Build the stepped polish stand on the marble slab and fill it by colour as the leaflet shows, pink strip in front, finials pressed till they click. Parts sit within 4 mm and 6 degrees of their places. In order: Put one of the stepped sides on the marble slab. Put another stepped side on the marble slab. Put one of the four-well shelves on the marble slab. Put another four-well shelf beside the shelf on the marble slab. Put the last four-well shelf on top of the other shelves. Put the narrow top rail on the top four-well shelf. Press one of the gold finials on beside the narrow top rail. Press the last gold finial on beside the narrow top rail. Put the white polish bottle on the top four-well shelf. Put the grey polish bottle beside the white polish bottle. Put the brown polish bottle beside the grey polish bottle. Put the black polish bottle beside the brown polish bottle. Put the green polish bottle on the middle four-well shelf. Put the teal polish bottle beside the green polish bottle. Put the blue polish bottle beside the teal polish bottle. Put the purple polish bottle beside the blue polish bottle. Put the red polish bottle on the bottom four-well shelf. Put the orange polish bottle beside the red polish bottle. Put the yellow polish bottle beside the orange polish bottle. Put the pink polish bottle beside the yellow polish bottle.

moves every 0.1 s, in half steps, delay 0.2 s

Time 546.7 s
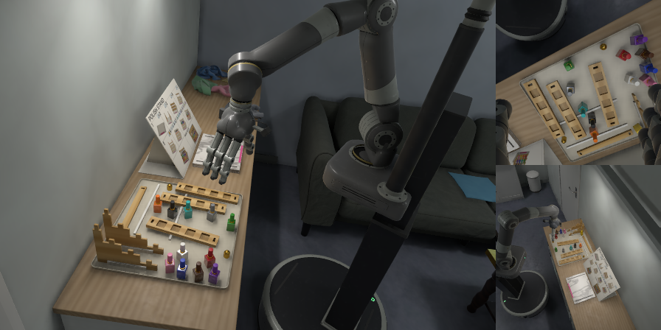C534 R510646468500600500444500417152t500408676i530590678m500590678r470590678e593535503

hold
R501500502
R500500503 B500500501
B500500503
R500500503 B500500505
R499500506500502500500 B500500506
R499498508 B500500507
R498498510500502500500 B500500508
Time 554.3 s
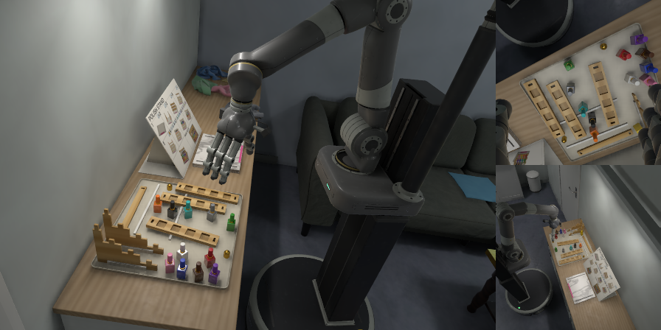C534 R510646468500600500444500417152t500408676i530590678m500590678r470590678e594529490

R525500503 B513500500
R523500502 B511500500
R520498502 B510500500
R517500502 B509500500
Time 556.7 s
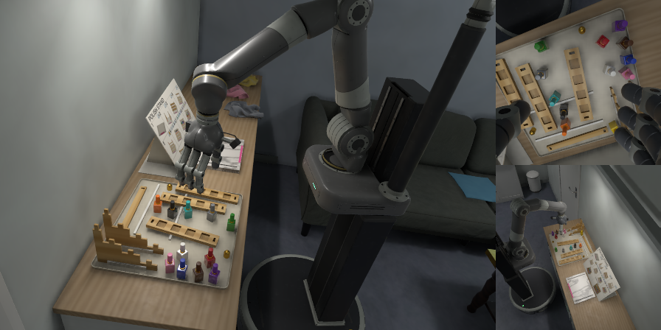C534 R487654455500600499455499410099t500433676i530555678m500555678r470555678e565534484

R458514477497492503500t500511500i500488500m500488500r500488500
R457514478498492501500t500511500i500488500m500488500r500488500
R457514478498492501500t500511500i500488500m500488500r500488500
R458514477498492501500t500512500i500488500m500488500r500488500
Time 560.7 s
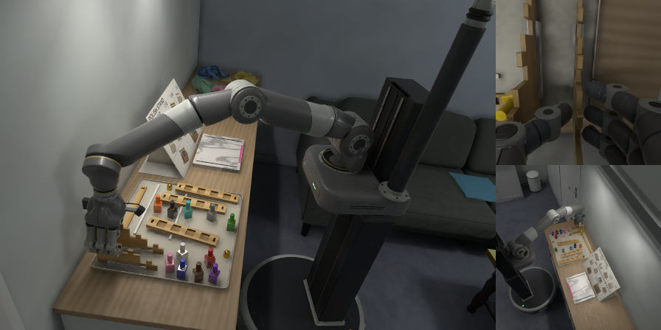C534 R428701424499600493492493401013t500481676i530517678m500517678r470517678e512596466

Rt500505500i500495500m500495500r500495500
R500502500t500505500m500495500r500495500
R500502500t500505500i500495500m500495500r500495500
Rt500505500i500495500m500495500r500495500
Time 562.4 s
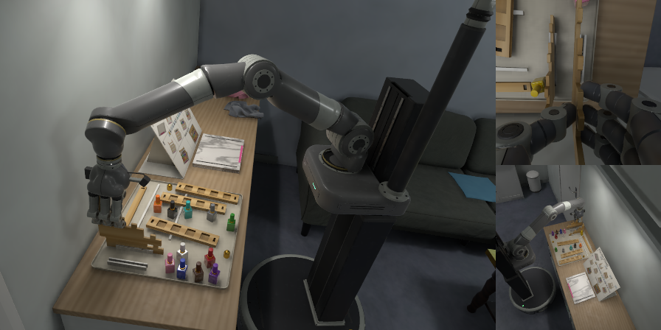C534 R432673431498600493491493401000t500487675i530511678m500510678r470510678e522571474

R565484596
R566502598
R565510599
R565514599
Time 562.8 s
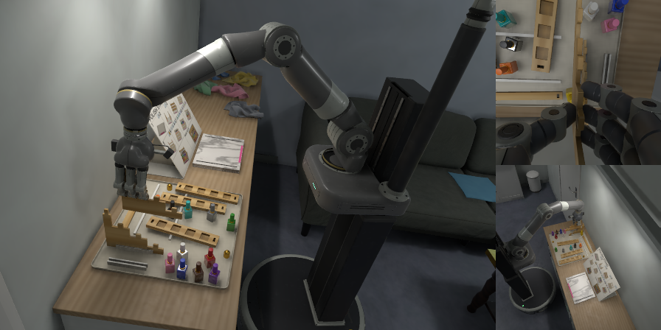C534 R448667454499600493492493401000t500487675i530511678m500510678r470510678e534555486

R566514598
R566514598
R563514601
R559516601500498497500
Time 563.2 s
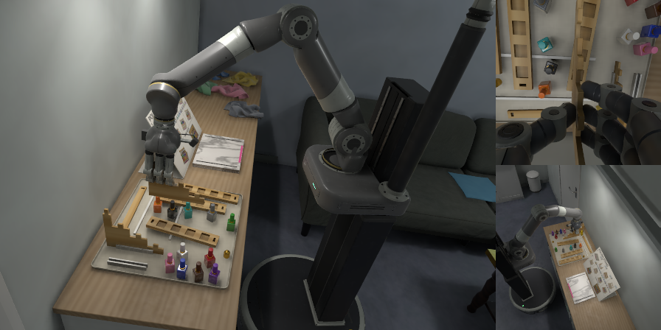C534 R463670476499600493491493401000t500487675i530511678m500510678r470510678e544546496

R557516603
R553516604
R550514606
R546516607
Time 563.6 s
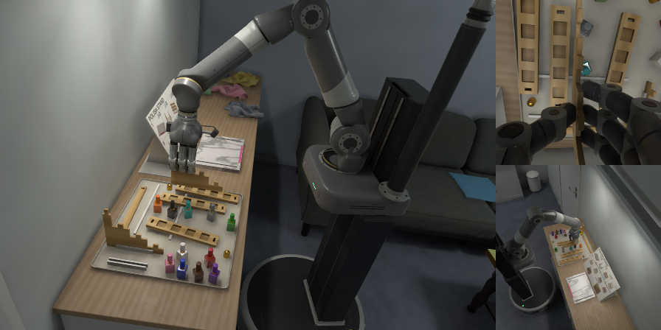C534 R474673496500600493492493401000t500487675i530511678m500510678r470510678e552542504

R540516609
R537516612
R534516612500500497500
R528518614
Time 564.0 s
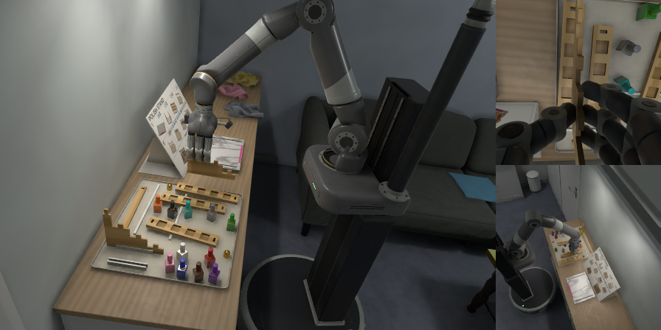C534 R484677520500600493492493401000t500487675i530511678m500510678r470510678e556541513

R523518615502500499500
R519516616
R513516615
R508518617
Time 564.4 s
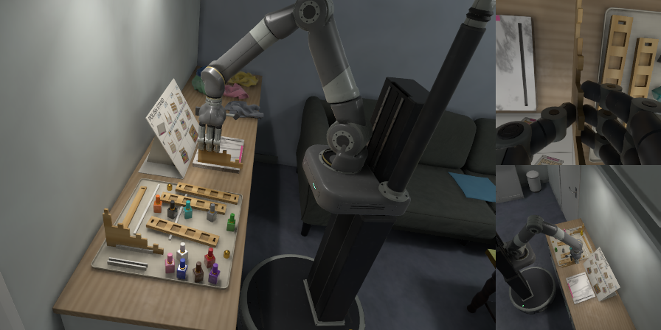C534 R490681549501600493492493401000t500487675i530511678m500510678r470510678e555545524

R503518618502500499500
R499516617
R496516616
R495518617i500486494m500487494r500488495e482550554
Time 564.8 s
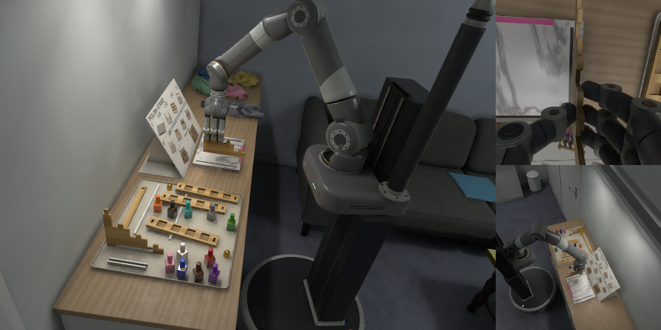C534 R491685575502600493493493401000t500487675i530511678m500510678r470510678e553553537

R495518617
R493518616
R496516616
R497516611
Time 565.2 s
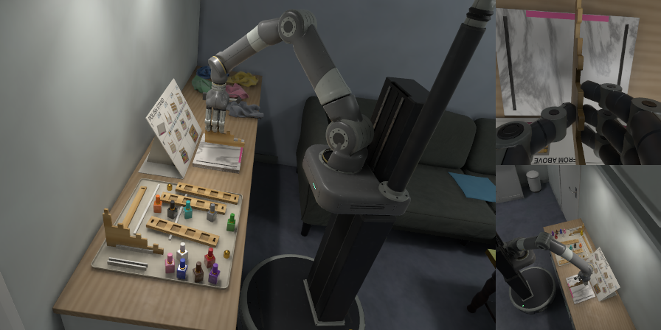C534 R490689601502600493493493401000t500487675i530511678m500510678r470510678e549566550

R496516596
R497522567
R499526534
R500516513
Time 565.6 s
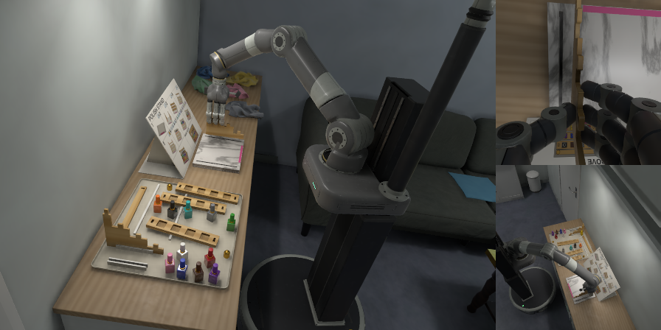C534 R489693622502600492493493401000t500487675i530511678m500510678r470510678e547581561

hold
hold
hold
hold
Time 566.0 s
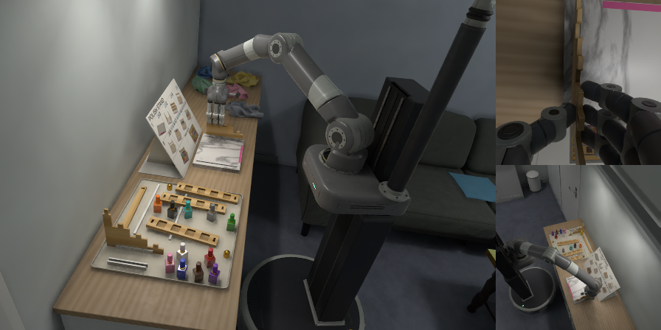C534 R489695624502600493493493401000t500487675i530511678m500510678r470510678e547583562

hold
R499504498494498499500
R497508500492498499500
R498510501493500498500
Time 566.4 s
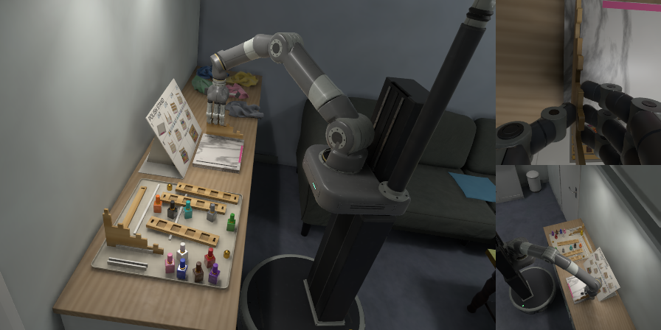C534 R489695623502600492493492401000t500487675i530511678m500510678r470510678e547584562

R499508498
R499506498
R500508500
R500508500
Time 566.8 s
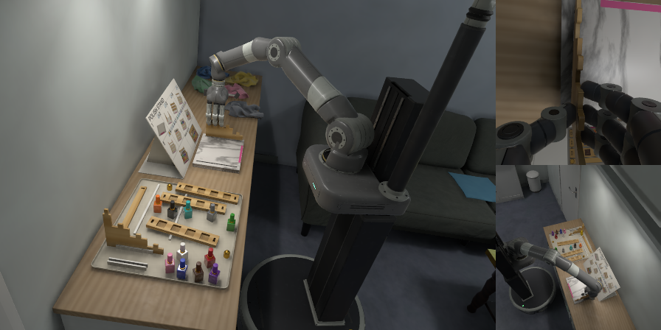C534 R489697623503599489493489401000t500487675i530511678m500510678r470510678e546588564

R500504500
R502502499
hold
hold
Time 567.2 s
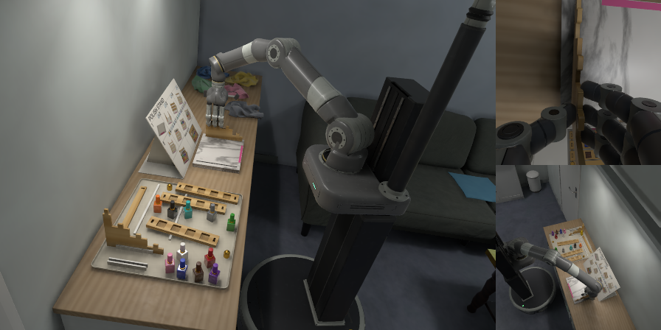C534 R489699623503599489493489401000t500487675i530510678m500510678r470510678e546588564

hold
R496498501
R493498501
R496502498500500503500
R502506499501500504500
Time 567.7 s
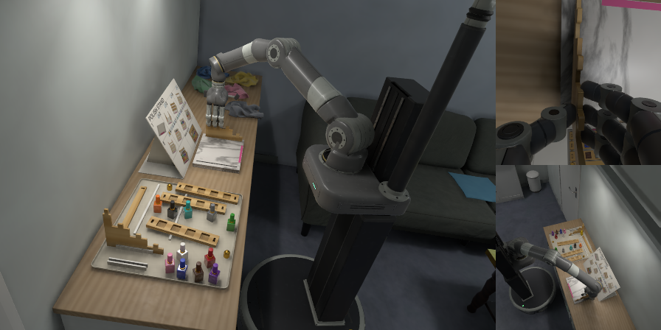C534 R488699624502599489493489401000t500487675i530510678m500510678r470510678e546589564

R506508501501500504500
R503510500
R502510499
R502508499
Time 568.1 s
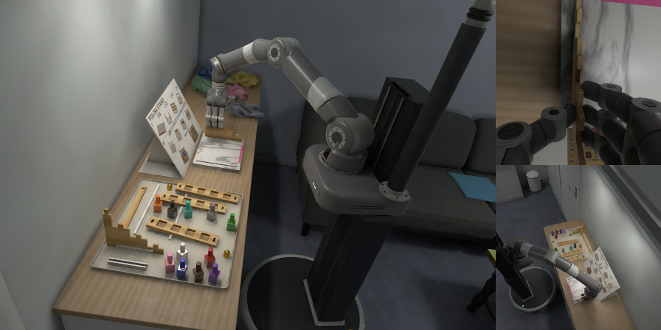C534 R488700624500599489493489401000t500487675i530510678m500510678r470510678e547588565

Rt500522489i500486493m500486494
hold
R500500500
hold
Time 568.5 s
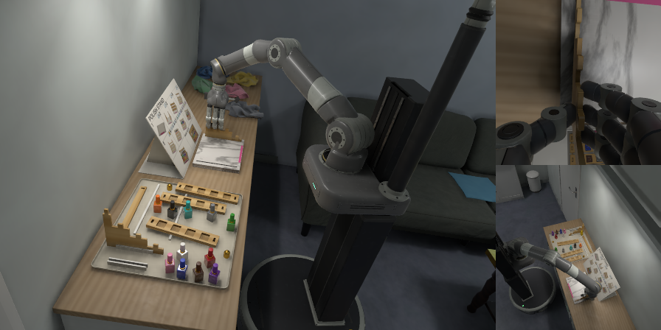C534 R489701624500599489493489401001t500487676i530511678m500511678r470511678e547589565

Rt500517492i500489495m500490495r500491496
Rt500506498i500496499m500496499r500497499
Rt500499500i500501500m500501500r500501500
R500498500t500498500i500502500m500502500r500502500
R500494500t500497500i500503500m500503500r500503500
R500480500t500497500i500504500m500504500r500504500
R502458499t500497500
R500428497m500503500
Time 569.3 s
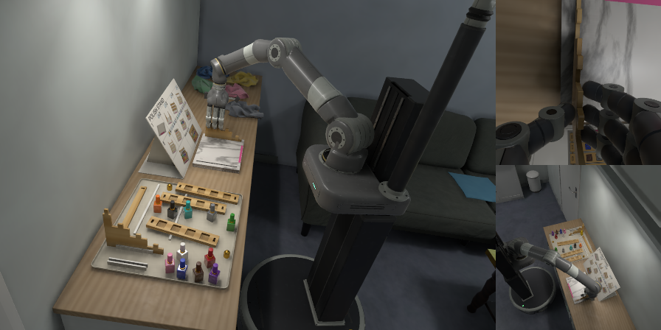C534 R488699624500599489493489401007t500484676i530514678m500514678r470514678e547587564

R498404491r500502500
R487408462t500499500i500501500
R475428425500500500500
R465460397
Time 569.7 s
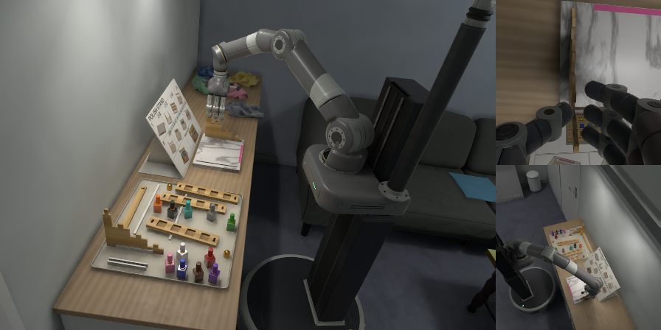C534 R487680618499599489493489401012t500482676i530516678m500517678r470517678e550576559

R464484385502500499500
R463498381
R462498379
R462496379500500500500
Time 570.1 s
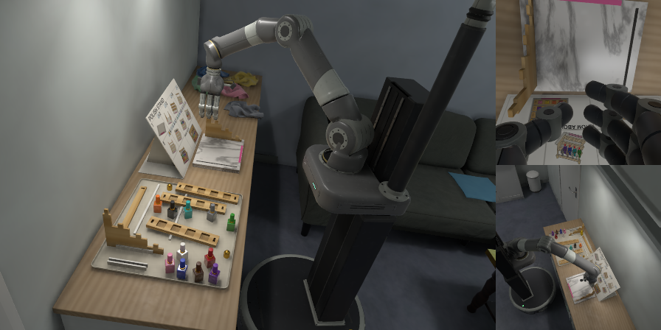C534 R480676596499600491493491401012t500481676i530517678m500517678r470517678e549563546

R463496381502500499500
R463498381502500499500
R462498379
R462496379500500500500
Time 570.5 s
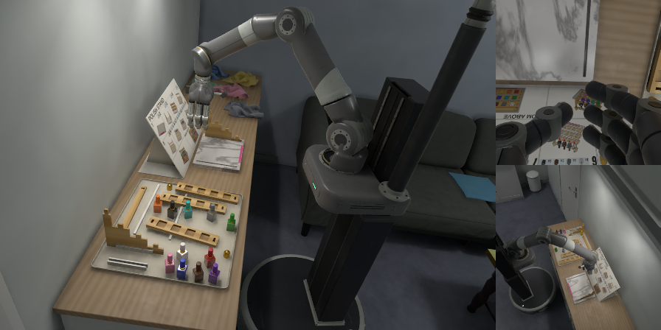C534 R470676566500600492493492401012t500481676i530517678m500517678r470517678e546556534

R463496381503500500500
R463498381
R463498381
R463498381502502499500
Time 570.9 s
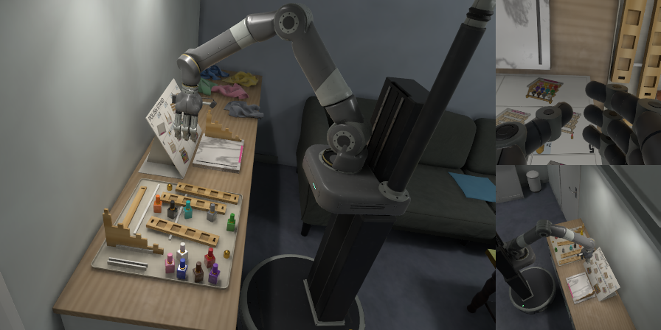C534 R463675542499600494493494400012t500481676i530517678m500517678r470517678e542553522

R462498379e477502439
R462498379501500502500
R463498381501500502500
R462496384503500500500
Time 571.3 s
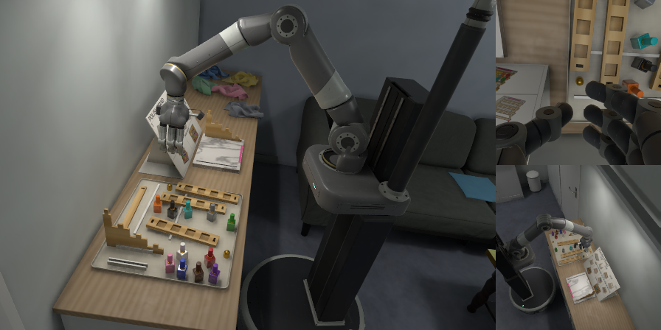C534 R454675515500600495492495400012t500481676i530517678m500517678r470517678e537553510

R463498381
R462498379
R463498381500500500500
R461496382503500500500
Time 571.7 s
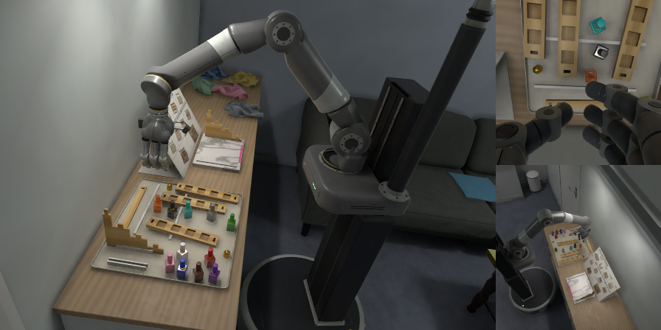C534 R445674486500600497492497400012t500481676i530517678m500517678r470517678e532557498

R463498381
R463498381
R462498384
R465498390501502502500
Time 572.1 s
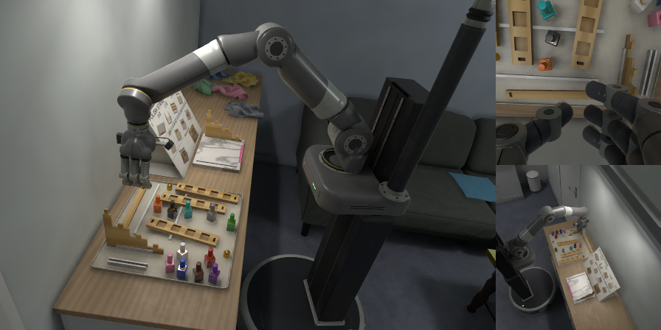C534 R436673459500600498492498400012t500481676i530517678m500517678r470517678e525564485

R469500401
R479510432
R488520466
R497516490
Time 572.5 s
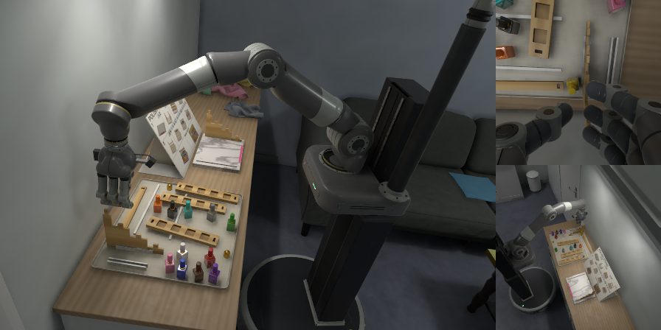C534 R431674441500600499491499400012t500481676i530517678m500517678r470517678e520575473

hold
hold
hold
R498518501
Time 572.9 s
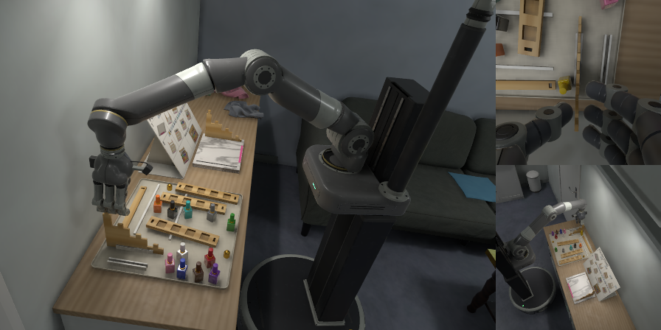C534 R430676440500600499491499400012t500481676i530517678m500517678r470517678e519576472

R500538500
R500562500
R500576500500498500500
R500578500
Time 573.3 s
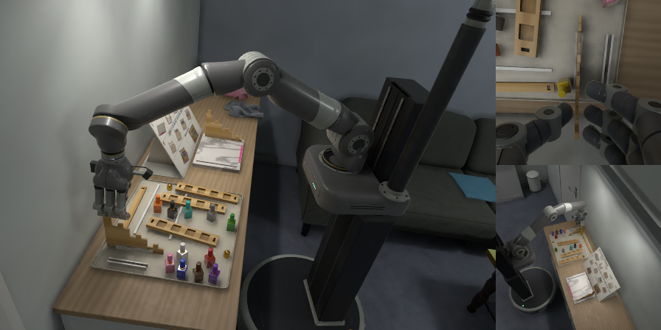C534 R430684440500600499491499400012t500481676i530517678m500517678r470517678e517580472

R500566500498500501500
R500548500
R501530502
R498514501
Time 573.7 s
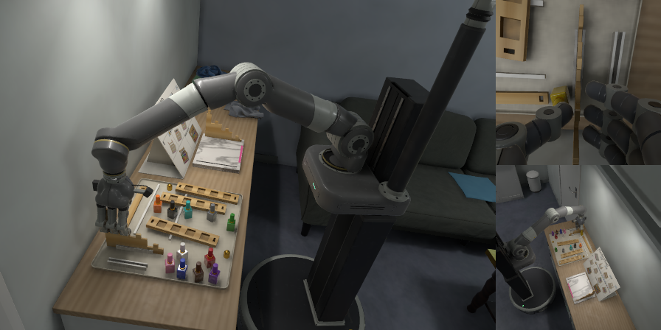C534 R430700440500600498492498400012t500481676i530517678m500517678r470517678e514587471

hold
hold
hold
Rt500505500i500494500m500494500r500495500
R500502500
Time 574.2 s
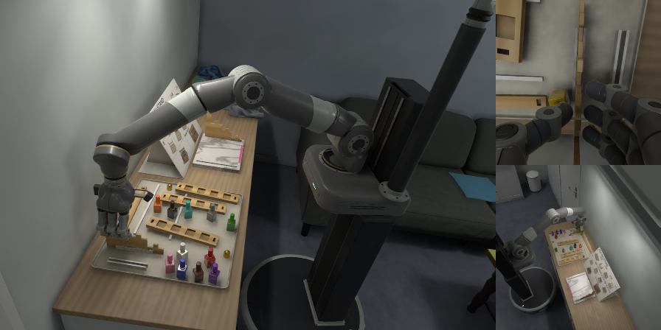C534 R430701440500600498491498400012t500481676i530517678m500517678r470517678e513588472

Rt500505500i500494500r500495500
Rt500505500i500494500m500494500r500494500
Rt500500499i500499500m500499500r500495500
Rt500502499i500498499m500498499r500499499
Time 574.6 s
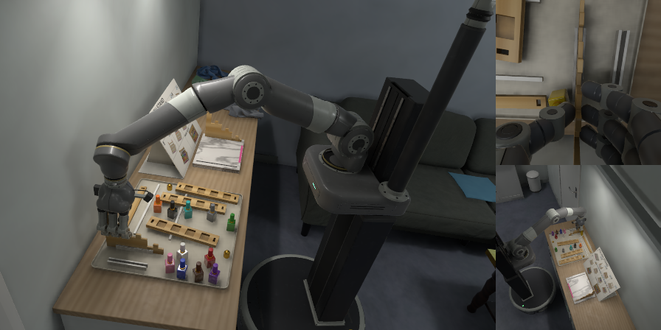C534 R430701440500600498491498400003t500485676i530511679m500512679r470512678e513588472

Rt500511495i500494497m500495497r500496497
R501498502t500520491i500490496m500490496r500492496
R501480502t500526487i500487494m500487494r500488495
R501456502i500486494
R502428506t500523488m500487494
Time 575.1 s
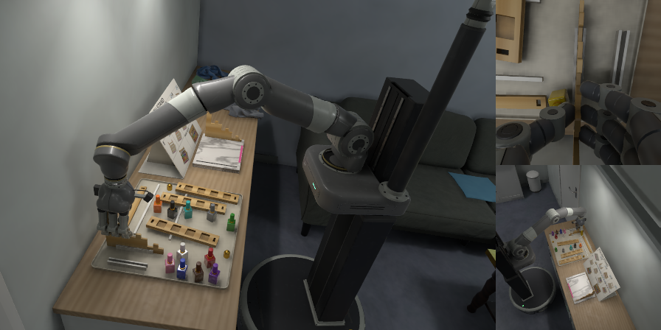C534 R430701440500600498491498400001t500486676i530510678m500510678r470511678e514587472

R507408515
R517402537r500488495
R526412561
R535440582500500497500
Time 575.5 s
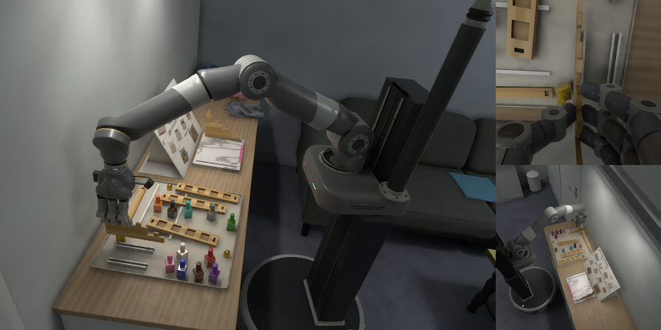C534 R431684443499600498492498400000t500487675i530510678m500510678r470510678e519575475

R541470598
R544496606
R547510609
R548518607500498497500
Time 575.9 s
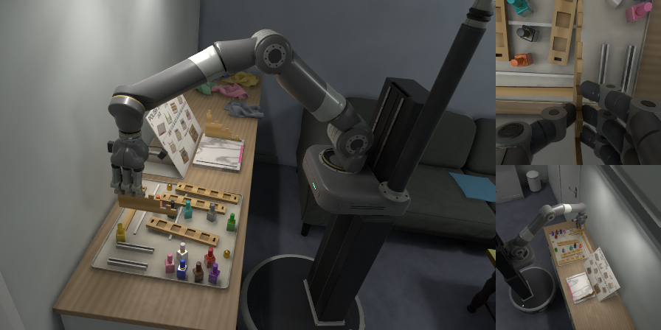C534 R439673462499600498492498400000t500487675i530510678m500510678r470510678e528561486

R547520606
R546518604
R546518604
R547518606
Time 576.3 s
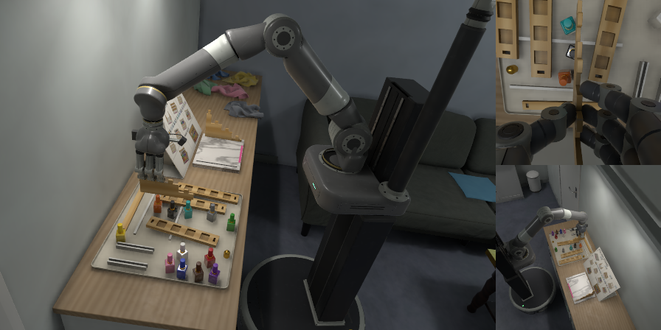C534 R450677485500600498492498400000t500487675i530510678m500510678r470510678e534555498

R547518606500500497500
R547518606
R544520606
R546518607502500499500
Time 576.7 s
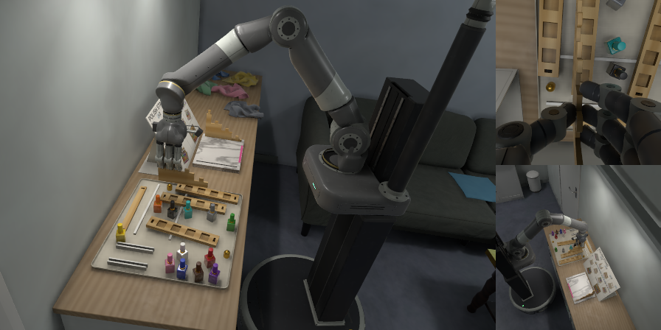C534 R462682512501600498493498400000t500487675i530510678m500510678r470510678e538552508

R547518606
R546518604e513502538
R546520604500500497500
R544518606
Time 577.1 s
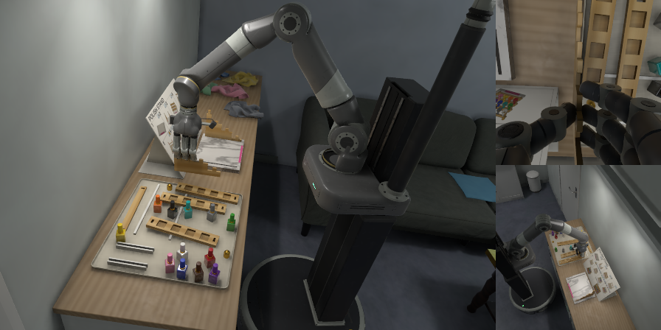C534 R472686536502600498493498400000t500487675i530510678m500510678r470510678e542551518

R544518606
R545518600
R539518587
R527522558
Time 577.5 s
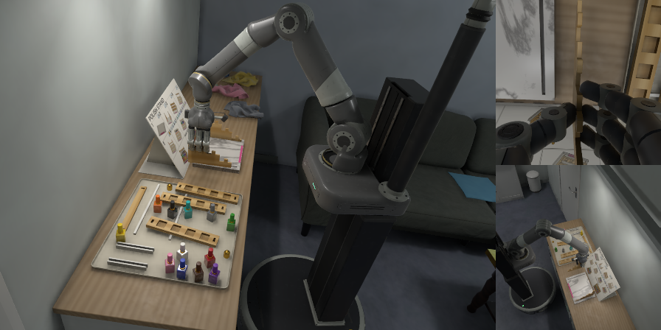C534 R482690559502600498493498400000t500487675i530510678m500510678r470510678e545554529

R514524533
R504516512
hold
hold
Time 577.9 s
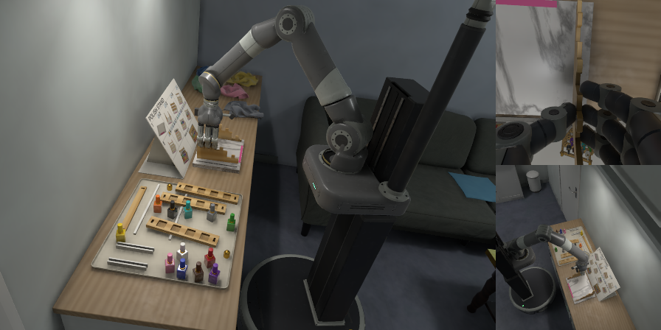C534 R486695567503600498493498400000t500487675i530510678m500510678r470510678e545557534

hold
hold
R500504500493500501500
R501506502487500500500
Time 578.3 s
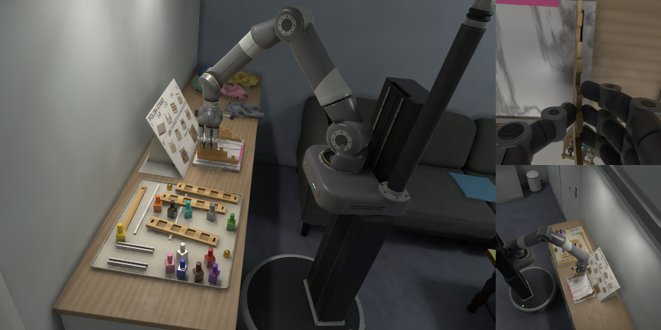C534 R486695567503600498493499400000t500487675i530510678m500510678r470510678e545556534

R503506503
R500508500497500500500
R499506498
R500506500
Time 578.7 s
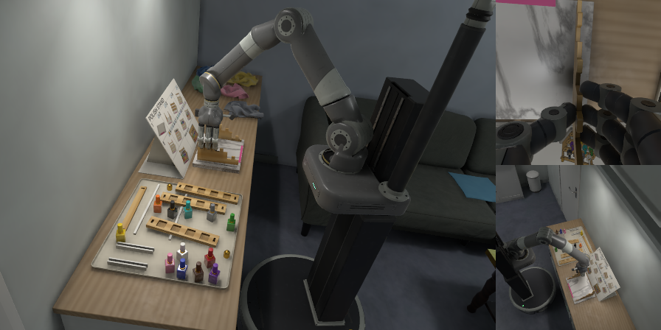C534 R486696568503600493493493401000t500487675i530510678m500510678r470510678e546559538

R500506500
R502506499
hold
R500504500
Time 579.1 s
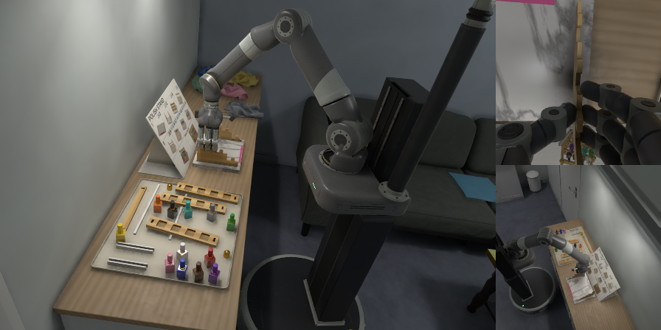C534 R486697567502600493493493401000t500487675i530510678m500510678r470510678e545559538

hold
hold
R499498498
R499492498
R500486500
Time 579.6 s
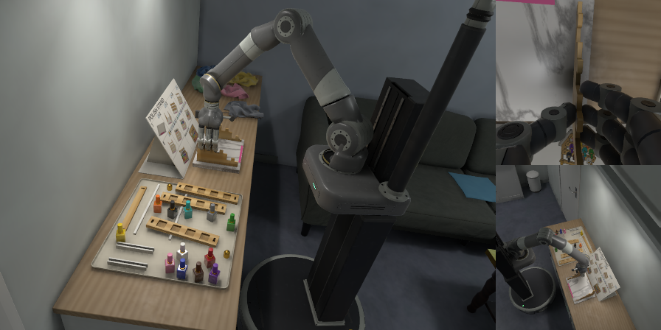C534 R486697568502600493493493401000t500487675i530510678m500510678r470510677e546559538

R500484500
R500490500
hold
hold
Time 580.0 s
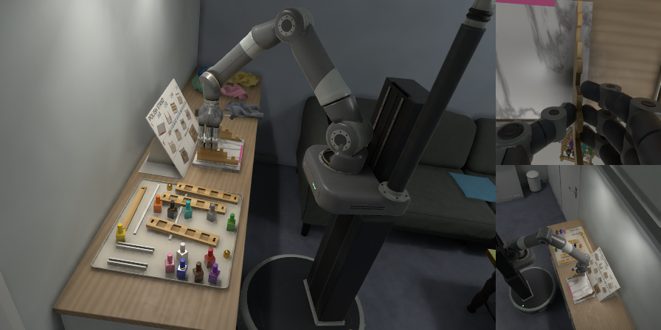C534 R486695567502600493493493401000t500487675i530510678m500510678r470510678e546558537

R500504500497500500500
R500508500
R500508500
R500506500
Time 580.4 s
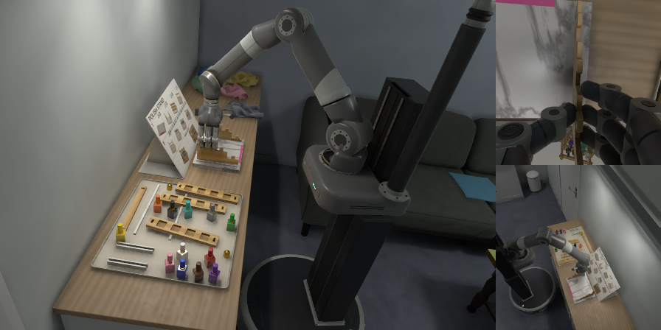C534 R486696567503600491493492401000t500487675i530510678m500510678r470510678e546559538

R500506500
R500508500
R500506500
R500504500
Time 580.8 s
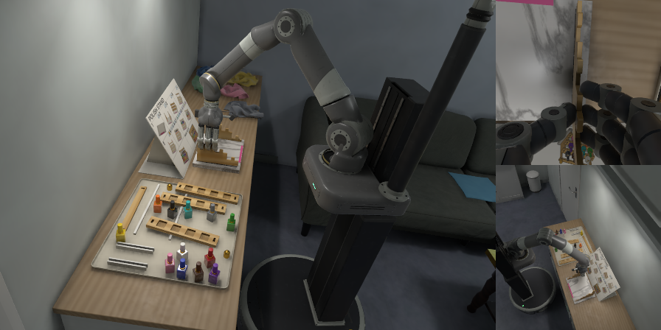C534 R486697567503600491493492401000t500487675i530510678m500510678r470510678e546559539

R500502500
hold
hold
R496500501t500522489i500485493m500486494
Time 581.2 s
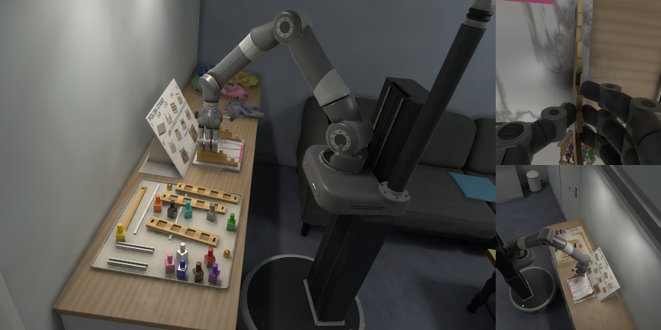C534 R486698567503600491493492401000t500487675i530510678m500510678r470510678e545560539

R493500501
R494502499
R502504499500500503500
R504508499501500504500
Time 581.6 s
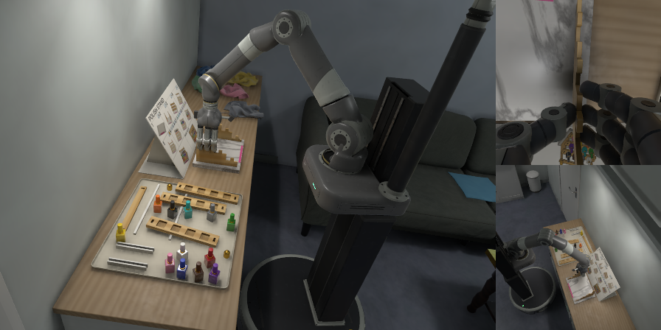C534 R485698568503600491493492401000t500487675i530510678m500510678r470511678e545560539

R506510501501500504500
R503510500
R503510500
hold
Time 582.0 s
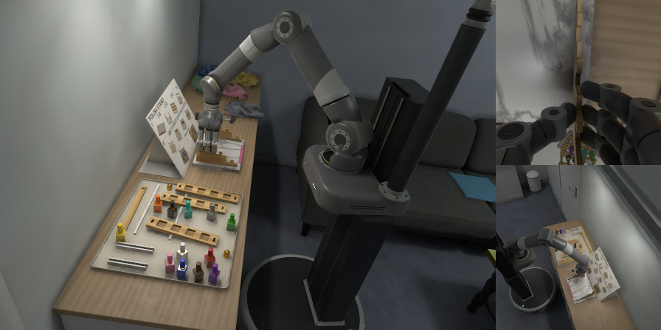C534 R485700567500600492493492401000t500487675i530510678m500510678r470511678e545560540

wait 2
Rt500511495i500493497m500493497r500494497
R500498500t500499500i500499500m500499500r500499500
Rt500498500i500501500m500501500r500502500
R500494500t500498500i500503500m500503500r500503500
